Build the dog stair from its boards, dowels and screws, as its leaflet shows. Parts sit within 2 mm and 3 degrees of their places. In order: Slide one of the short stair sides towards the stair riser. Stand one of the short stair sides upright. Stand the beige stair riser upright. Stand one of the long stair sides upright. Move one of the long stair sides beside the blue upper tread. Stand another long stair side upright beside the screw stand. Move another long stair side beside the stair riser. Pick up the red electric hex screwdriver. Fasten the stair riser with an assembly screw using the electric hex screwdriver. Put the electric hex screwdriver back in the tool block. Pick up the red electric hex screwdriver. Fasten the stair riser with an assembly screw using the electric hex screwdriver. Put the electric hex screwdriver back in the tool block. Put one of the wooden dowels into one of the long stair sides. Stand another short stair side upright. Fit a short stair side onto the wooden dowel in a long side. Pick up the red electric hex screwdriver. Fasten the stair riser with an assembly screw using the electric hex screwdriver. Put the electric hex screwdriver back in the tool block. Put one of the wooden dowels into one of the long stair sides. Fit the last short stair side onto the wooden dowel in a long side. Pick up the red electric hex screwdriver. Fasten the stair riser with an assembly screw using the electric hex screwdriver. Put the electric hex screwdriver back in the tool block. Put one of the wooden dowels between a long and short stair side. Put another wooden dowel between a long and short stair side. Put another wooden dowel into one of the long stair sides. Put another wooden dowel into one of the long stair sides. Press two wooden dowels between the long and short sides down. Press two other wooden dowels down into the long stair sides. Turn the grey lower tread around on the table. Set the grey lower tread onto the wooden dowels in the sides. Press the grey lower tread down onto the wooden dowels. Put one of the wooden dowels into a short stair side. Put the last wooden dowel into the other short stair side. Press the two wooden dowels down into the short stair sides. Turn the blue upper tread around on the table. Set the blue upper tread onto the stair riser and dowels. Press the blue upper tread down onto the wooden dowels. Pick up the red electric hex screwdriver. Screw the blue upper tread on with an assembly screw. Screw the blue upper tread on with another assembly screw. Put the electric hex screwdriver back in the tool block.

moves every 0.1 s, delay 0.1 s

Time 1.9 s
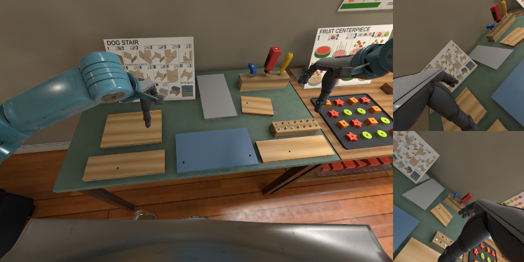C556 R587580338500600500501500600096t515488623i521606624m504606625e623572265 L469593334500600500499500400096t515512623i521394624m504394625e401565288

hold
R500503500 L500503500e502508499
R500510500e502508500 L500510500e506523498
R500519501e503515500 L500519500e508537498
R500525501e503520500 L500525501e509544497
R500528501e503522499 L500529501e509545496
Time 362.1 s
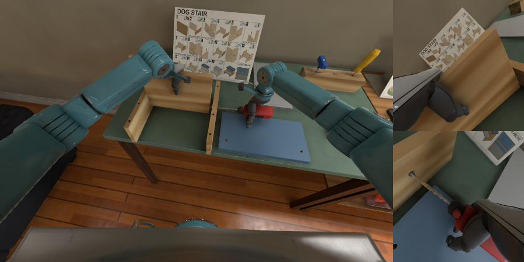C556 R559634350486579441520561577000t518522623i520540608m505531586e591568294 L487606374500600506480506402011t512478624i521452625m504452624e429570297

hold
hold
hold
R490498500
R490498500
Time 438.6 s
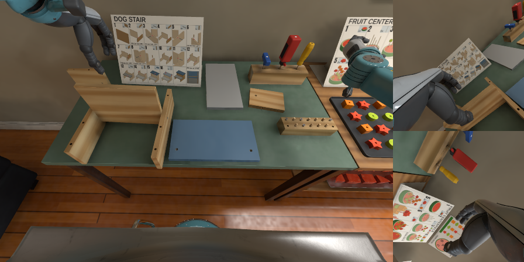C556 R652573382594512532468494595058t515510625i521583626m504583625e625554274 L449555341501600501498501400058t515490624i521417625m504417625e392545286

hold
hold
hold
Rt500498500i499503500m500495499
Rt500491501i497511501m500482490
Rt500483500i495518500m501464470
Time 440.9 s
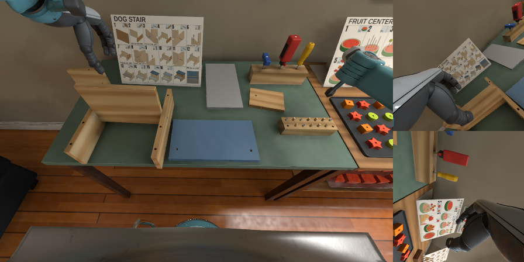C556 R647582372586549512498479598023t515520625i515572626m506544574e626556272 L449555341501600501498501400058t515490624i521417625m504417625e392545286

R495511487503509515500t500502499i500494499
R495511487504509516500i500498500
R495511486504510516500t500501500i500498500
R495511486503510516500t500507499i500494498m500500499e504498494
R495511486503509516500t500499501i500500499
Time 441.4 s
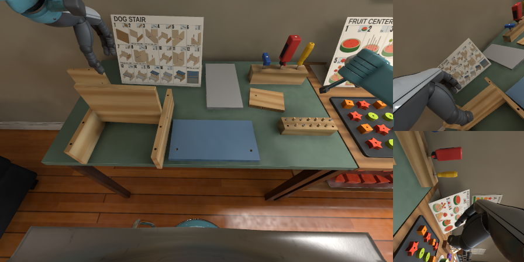C556 R643589364570571503522475594014t515525624i515565626m506544574e627558270 L449555341501600501498501400058t515490624i521417625m504417625e392545286

R496511486503509516500t500501500i500502500m500500501
R495512486503510516500m500500501
R495512486503510516500
R496512486503509516500
R496512486503509516500
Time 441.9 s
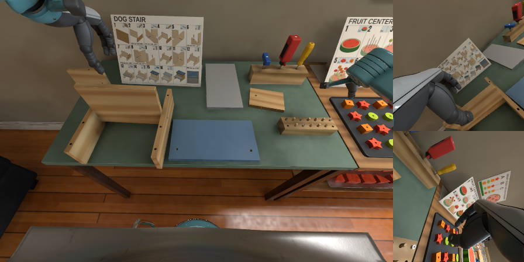C556 R640596356547588497544480588011t515528624i516565625m506544574e629557266 L449555341501600501498501400058t515490624i521417625m504417625e392545286

R496512486503509516500
R496512486504510516500
R496513486504510516500
R496515485503509516500
R496520486503508515500
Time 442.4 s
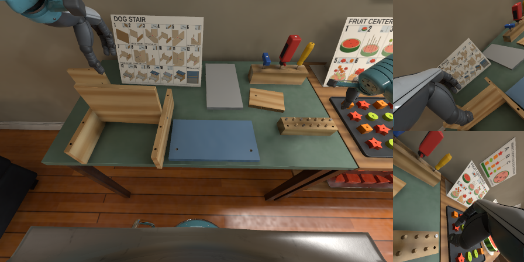C556 R636603348516599498564491576011t515528624i516565625m506544574e633557259 L449555341501600501498501400058t515490624i521417625m504417625e392545286

R497525488503508513500
R498527492502505509500
R499525496
R499517499
R500508500
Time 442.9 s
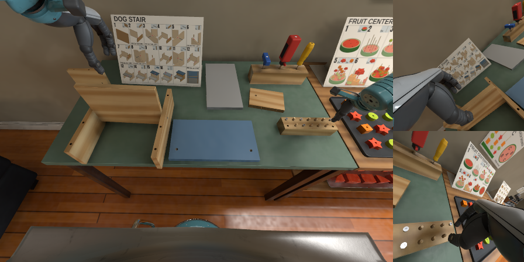C556 R634616344500600500571500570011t515528624i516565625m506544574e633560255 L449555341501600501498501400058t515490624i521417625m504417625e392545286

hold
hold
R500506500
R499512500
R499516500499501501500
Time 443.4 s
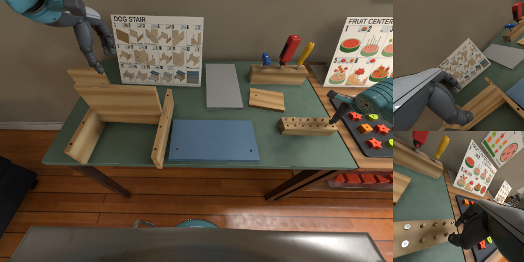C556 R634618344500600500571500570011t515528624i516565625m506544574e633561255 L449555341501600501498501400058t515490624i521417625m504417625e392545286

R500516500
R501514500500500500500
R500512499e499501501
R500507499
R500502500
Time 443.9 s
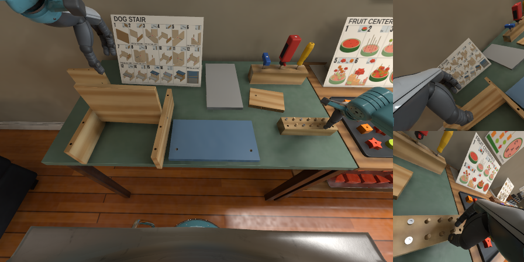C556 R634626344500600500571501570011t515528624i516565625m506544574e632563256 L449555341501600501498501400058t515490624i521417625m504417625e392545286

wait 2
Rt500505500i500496500
hold
Ri500496500
Rt499504500i500495500
hold
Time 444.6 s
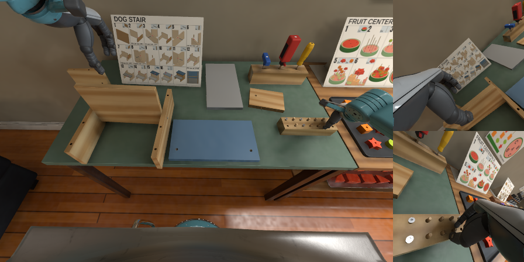C556 R634626344500600500572500570005t516533624i516562625m506544574e632563256 L449555341501600501498501400058t515490624i521417625m504417625e392545286

Rt500503500i501495500
Rt500504500i500495500
Rt500504500i500495500
Rt501500500i500498499
Rt501505498i501494497m500500499
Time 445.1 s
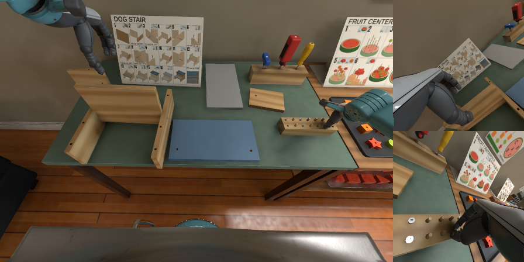C556 R634626344500600500572500570000t515536625i516556626m506544574e632563256 L449555341501600501498501400058t515490624i521417625m504417625e392545286

Rt501510496i502490495m500500497
Rt501513495i502488495
Rt501512496m500500497
Ri502489496m500500497
Rm500500497
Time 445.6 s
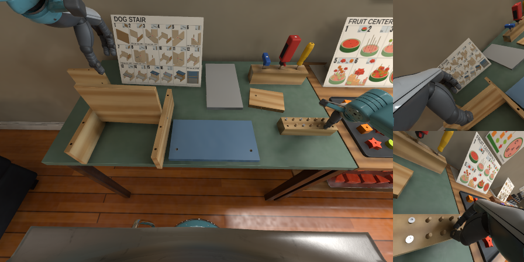C556 R634626344500600500572500570000t515537624i516555625m506544571e632563256 L449555341501600501498501400058t515490624i521417625m504417625e392545286

Rm500500497
hold
Rm500500497
hold
Rm500500497
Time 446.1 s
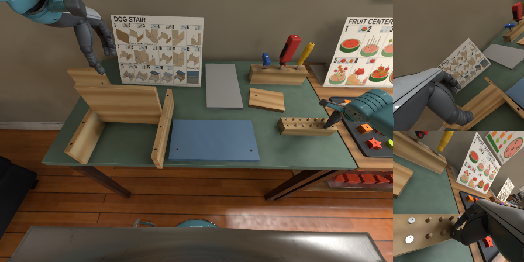C556 R634626344500600500572500570000t515537624i516555625m506544567e632563256 L449555341501600501498501400058t515490624i521417625m504417625e392545286

R500498500
R500491500m500500497
R500482500
R500471500
R500461500
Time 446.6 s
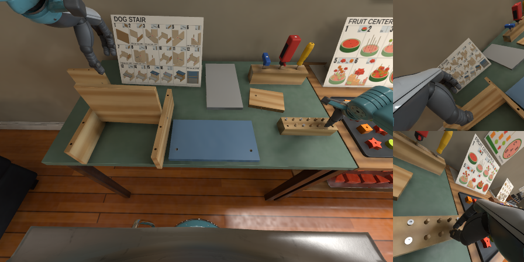C556 R634622344500600500572500570000t515537624i517555625m506544563e632561255 L449555341501600501498501400058t515490624i521417625m504417625e392545286

R500452501
R501447500
R501444500
R500443500
R500444500
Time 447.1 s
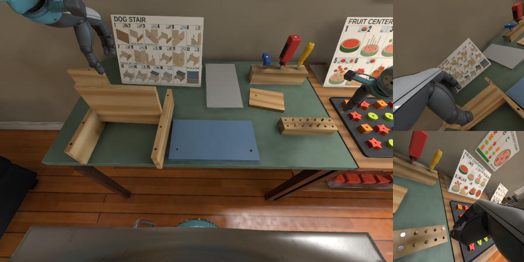C556 R634598344500600500572500570000t515537624i517555625m506544563e635553255 L449555341501600501498501400058t515490624i521417625m504417625e392545286

R500445500
R500450500
R500456501
R500465501e498490510
R500474500
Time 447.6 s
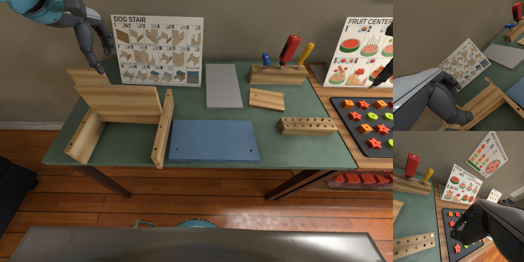C556 R634570344500600500572500570000t515537624i517555625m506544563e634548260 L449555341501600501498501400058t515490624i521417625m504417625e392545286

R500486499
hold
R500500500
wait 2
B500503500
B500509500
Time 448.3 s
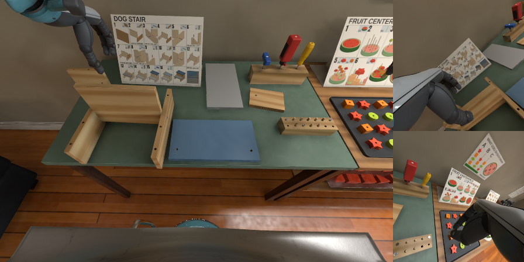C556 R634563344500600500571500570000t515537624i517555625m506544563e634545262 L449555341501600501498501400058t515490624i521417625m504417625e392545286

B500518500
B500528500
B500537500
B500545500
B500551500
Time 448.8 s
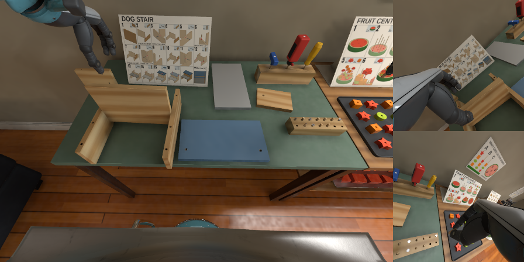C556 R634563344499600500571501570000t515537624i517555625m506544563e634545262 L449555341501600501498501400058t515490624i521417625m504417625e392545286

B501557500
B501562500
B500565499
B500567499
B500569500
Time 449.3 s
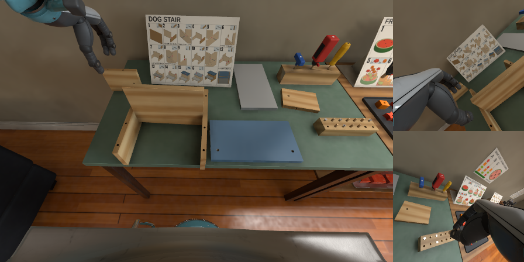C556 R634563344500600500571500570000t515537624i517555625m506544563e630545262 L449555341501600501498501400058t515490624i521417625m504417625e389545286

B500569500
B500567500
B500565500
B500561500
B501556500
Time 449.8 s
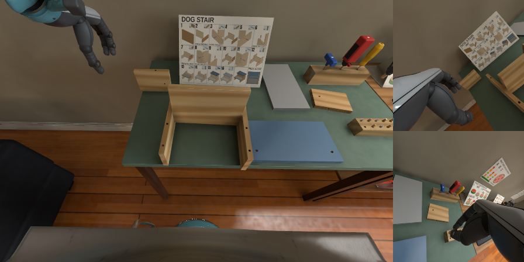C556 R634563344500600500572500570000t515537624i517555625m506544563e634545262 L449555341501600501498501400058t515490624i521417625m504417625e392545286

B501550500
B500543500
B500535499
B500526499
B500517500
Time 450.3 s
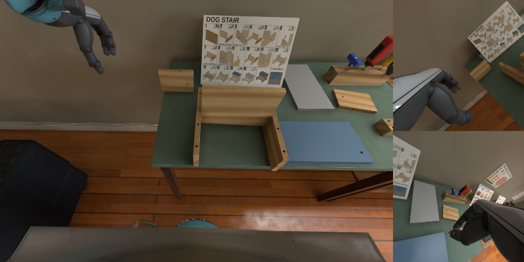C556 R634563344500600500572500570000t515537624i517555625m506544563e634545262 L449555341501600501498501400058t515490624i521417625m504417625e393545286

B500508501
hold
hold
hold
Rt503512496m500501500
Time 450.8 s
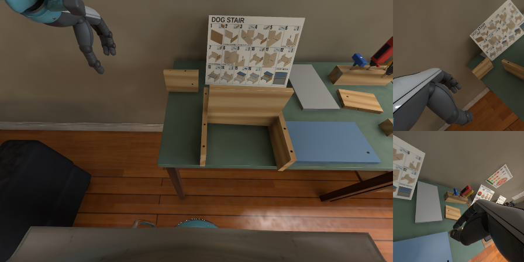C556 R634563344500600500572500570000t515537624i517555625m506544563e634545262 L449555341501600501498501400058t515490624i521417625m504417625e392545286

hold
hold
R487504504500496500500
R471507508501492500500
R458510511501489500500
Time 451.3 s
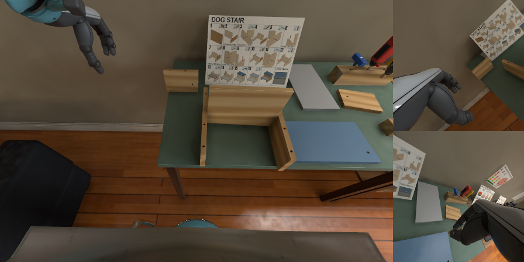C556 R631564345500600500569500573000t516537624i517555625m506545563e633546263 L449555341501600501498501400058t515490624i521417625m504417625e392545286

R452512512501487500500
R449513514501486500500
R447513515501486500500
R446513515501485500500
R446514514501485500500
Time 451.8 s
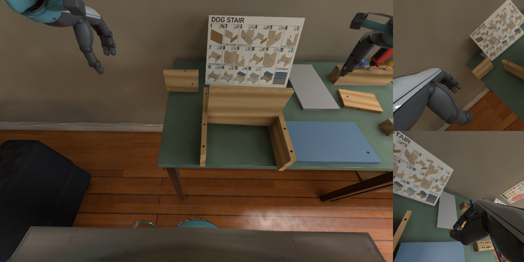C556 R608570351500600502552499585000t516537624i517555625m506545563e628551270 L449555341501600501498501400058t515490624i521417625m504417625e392545286

R447513514501485501500e482509520
R447514514501485501500e481508520
R447513515501485500500
R446514514501485500500
R446513514501485500500
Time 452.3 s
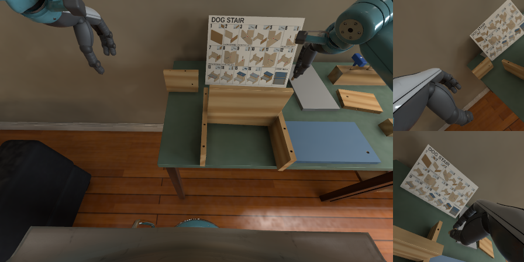C556 R577577359499600503525497597000t516537624i517555625m506545563e615558284 L449555341501600501498501400058t515490624i521417625m504417625e392545286

R447513514501486500500
R447513514501486500500
R447513515502485501500
R446513515502485501500e470504517
R446513514502485500500t501512496e469502517
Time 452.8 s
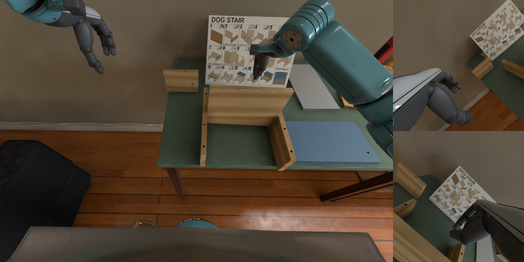C556 R552584366499600504501496600000t516537624i517555625m506545563e603561292 L449555341501600501498501400058t515490624i521417625m504417625e392545286

R447513514501485500500e466502515
R447514514501486500500e464502514
R448514514502486501500
R452517513502487501500
R467524509501491500500
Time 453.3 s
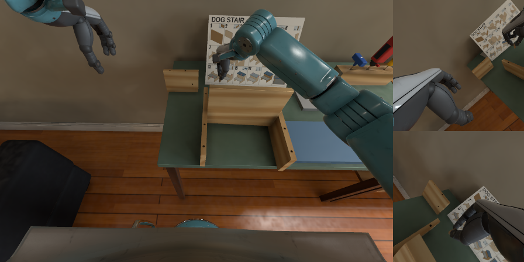C556 R524591373497600505475494597000t515538624i516555625m506545563e585562300 L449555341501600501498501400058t515490624i521417625m504417625e392545286

R482530505501495500500
R493530502
R499523501
R500513500
R500505500
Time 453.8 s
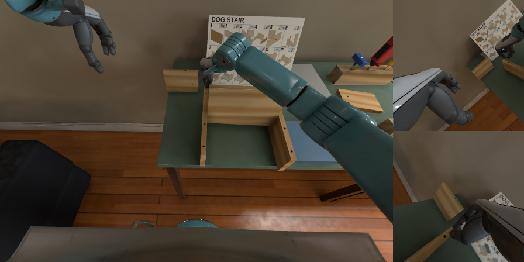C556 R514604375497600506466493594000t515538624i516555625m506545563e576566300 L449555341501600501498501400058t515490624i521417625m504417625e392545286

hold
hold
hold
R500502500
R500505500
R500507500500499500500
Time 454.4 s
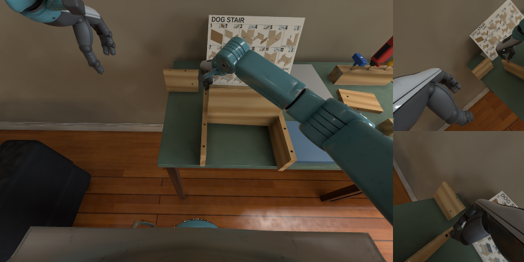C556 R514605376497600506467493594000t515538624i516555625m506545563e576567299 L449555341501600501498501400058t515490624i521417625m504417625e392545286

R501506500
hold
R500501500
hold
hold
R500501500
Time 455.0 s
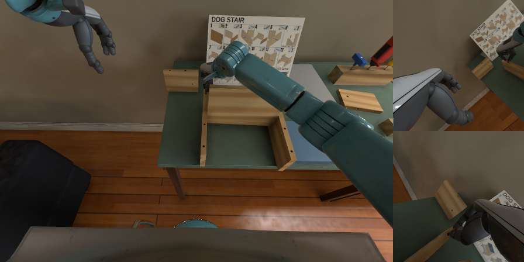C556 R514607375497600506466493594000t515538624i516555625m506545563e576568299 L449555341501600501498501400058t515490624i521417625m504417625e392545286

R500502500
R500503500
R500503500
R500504500
R500504500
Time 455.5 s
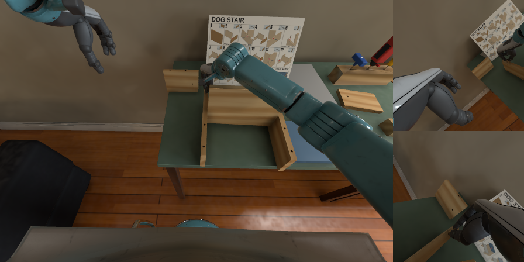C556 R514609376496600506466493594000t515538624i516555625m506545563e576569299 L449555341501600501498501400058t515490624i521417625m504417625e392545286

R500504500
R500504501
hold
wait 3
R500500501
hold
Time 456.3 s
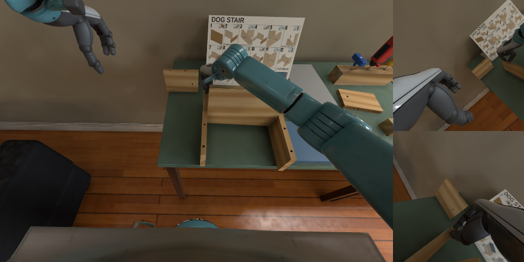C556 R514609376496600506466493594000t515537624i517555625m506545563e576569299 L449555341501600501498501400058t515490624i521417625m504417625e392545286

R500501501
hold
R500500500
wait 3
Rt501509497i501493498
Rt500502499i500498499
Rt500499500i500501500
Rt500499500
Rt500498500i500502500
Rt500498500i500502500
Rt500493500i499507500m500500502
Ri499507500m500498504
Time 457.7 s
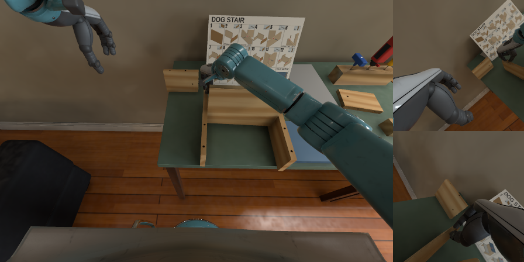C556 R514609375497600506466493594002t515534624i516557625m506545563e576569298 L449555341501600501498501400058t515490624i521417625m504417625e392545286

Ri499506500m500497505
Rm500500505
Rm500500504
hold
Rm500500502
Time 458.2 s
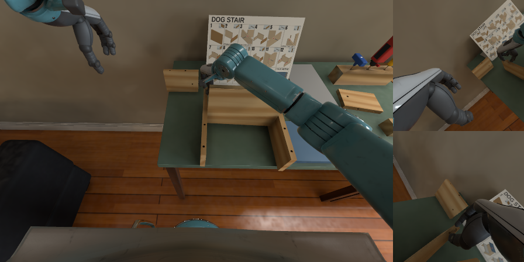C556 R514609375497600506466493594011t515528624i515565625m507543569e576569298 L449555341501600501498501400058t515490624i521417625m504417625e392545286

Rm500500502
Rm500500502
Rm500500502
R500496500m500500502
R500490501
R501481501
R500474500
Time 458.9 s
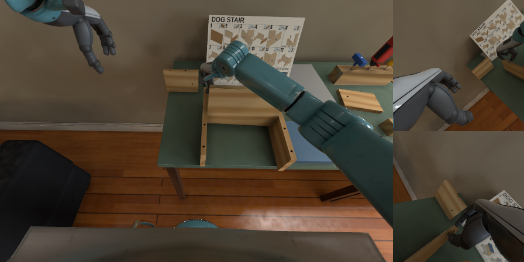C556 R514606376497600506466493594011t515528624i515565625m507543574e576568299 L449555341501600501498501400058t515490624i521417625m504417625e392545286

R500473500
R500476500
R500484500
R500492500
hold
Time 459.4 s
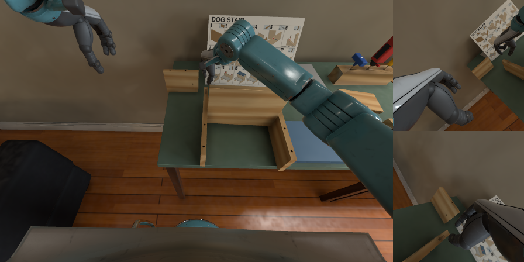C556 R514595376497600506466493594011t515528624i515565625m507543574e577563301 L449555341501600501498501400058t515490624i521417625m504417625e392545286

R500500500
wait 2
B501496500
B502490500
B503484500
B504478500
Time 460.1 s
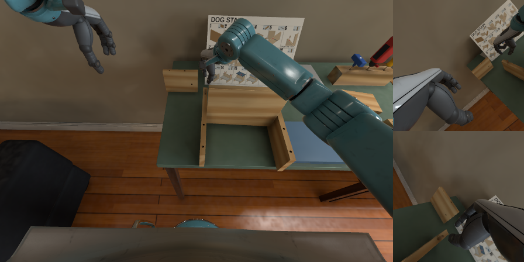C556 R514595376497600506466493594011t515528624i515565625m507543574e578563301 L449555341501600501498501400058t515490624i521417625m504417625e394545286

B506471500
B507465500
B508460500
B509455499
B510450499
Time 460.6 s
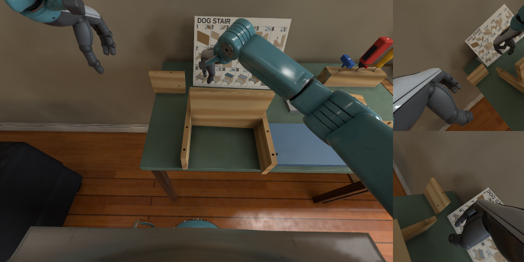C556 R514595376497600506466493594011t515528624i515565625m507543574e577563301 L449555341501600501498501400058t515490624i521417625m504417625e392545286

B511446500
B512442500
B512438500
B513435500
B513433500
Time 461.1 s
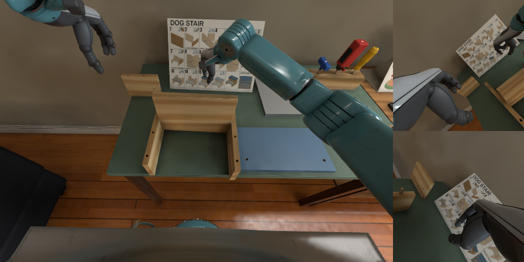C556 R514595376497600506466493594011t515528624i515565625m507543574e577563301 L449555341501600501498501400058t515490624i521417625m504417625e393545286

B514432499
B514430499
B514429500
B514429500
B514429499
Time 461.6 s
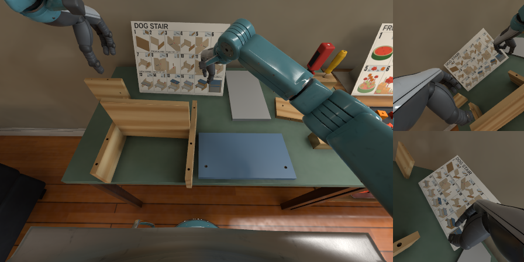C556 R514595376497600506466493594011t515528624i515565625m507543574e581563302 L449555341501600501498501400058t515490624i521417625m504417625e396545287

B514430499
B514432500
B513435500
B512437500
B512440500
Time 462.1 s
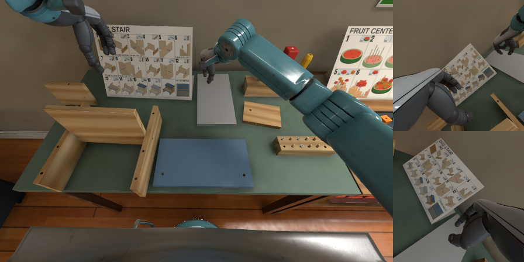C556 R514595376496600506466493594011t515528624i515565625m507543574e577563301 L449555341501600501498501400058t515490624i521417625m504417625e392545286

B511444500
B510448499
B509453499
B509458500
B508463500
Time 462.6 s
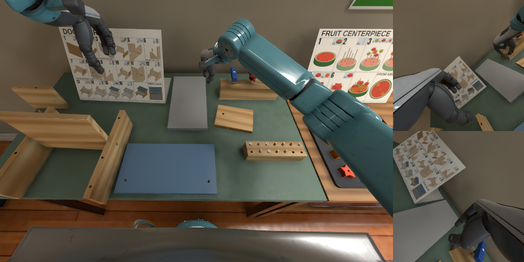C556 R514595376496600506466493594011t515528624i515565625m507543574e577563301 L449555341501600501498501400058t515490624i521417625m504417625e392545286

B506469500
B505475500
B504481500
B503487500
B501493500
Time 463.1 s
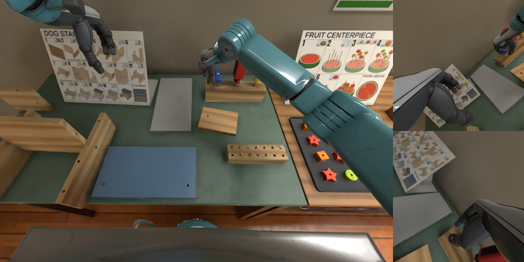C556 R514595376496600506466493594011t515528624i515565625m507543574e577563301 L449555341501600501498501400058t515490624i521417625m504417625e392545286

hold
hold
B501499500
B501497500
B501495500
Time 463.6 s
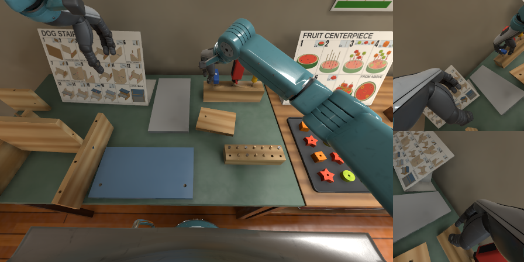C556 R514595376497600506466493594011t515528624i515565625m507543574e577563301 L449555341501600501498501400058t515490624i521417625m504417625e393545286

B501494500
B501494500
B501493500
B502492500
B502492500
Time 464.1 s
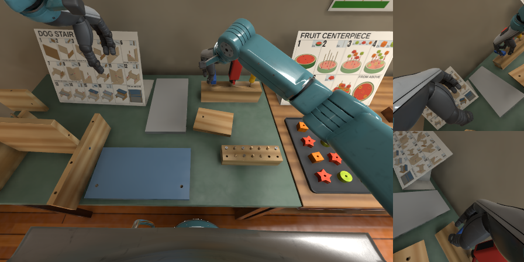C556 R514595376497600506466493594011t515528624i515565625m507543574e577563301 L449555341501600501498501400058t515490624i521417625m504417625e392545286

B502491500
B501491500
B502490500
B502490500
B502490500
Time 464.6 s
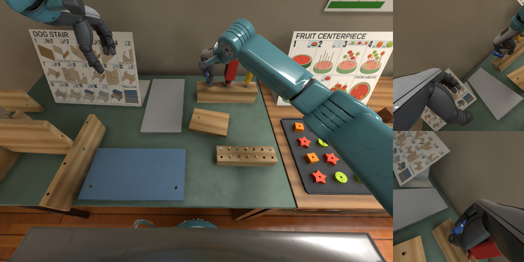C556 R514595376497600506466493594011t515528624i515565625m507543574e577563301 L449555341501600501498501400058t515490624i521417625m504417625e392545286

B502490500
B502490500
B502489500
B502489500
B502490500
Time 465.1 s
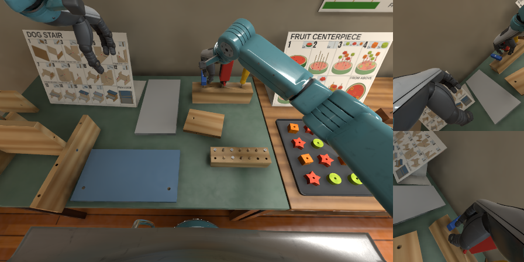C556 R514595376497600506466493594011t515528624i515565625m507543574e577563301 L449555341501600501498501400058t515490624i521417625m504417625e392545286

B502491499
B502491500
B502491500
B502492500
B501493500
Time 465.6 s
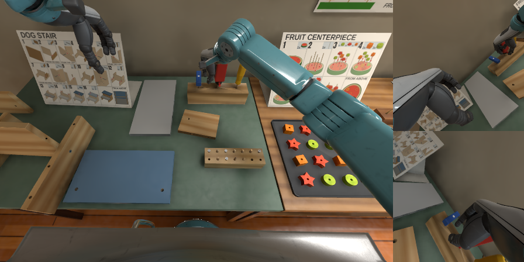C556 R514595376497600506466493594011t515528624i515565625m507543574e577563301 L449555341501600501498501400058t515490624i521417625m504417625e392545286

B501494500
B501494500
B501495500
B501496500
hold
